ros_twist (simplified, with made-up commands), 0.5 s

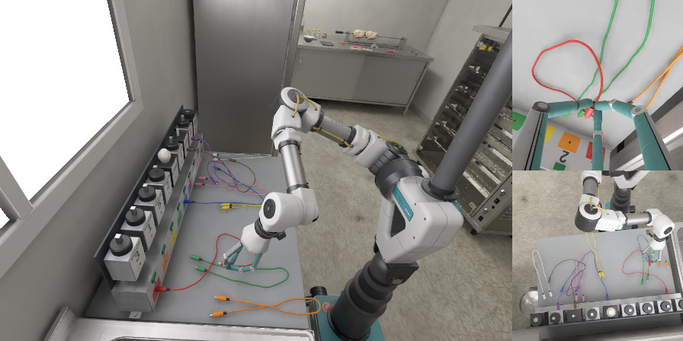R 550 84 66, 38 -3 -92, 11 99 2, 3, tips 0 -16 199, 2 -1 199, -5 3 200. Base. Camera 533 520 781, -4 -79 -61, -100 -2 9

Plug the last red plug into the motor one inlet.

twist: {linear: {x: 0.127, y: 0.019, z: 0.115}, angular: {x: -0.01, y: -0.03, z: 0.15}}
gripper: {position: 0.010}
thumb: {thumb_x: 0.000, thumb_y: 0.000, thumb_z: 0.000}
index: {index_x: 0.000, index_y: 0.000, index_z: 0.000}
middle: {middle_x: 0.000, middle_y: 0.000, middle_z: 0.000}
cmd_vel: {linear: {x: 0.000, y: 0.000}, angular: {z: 0.000}}
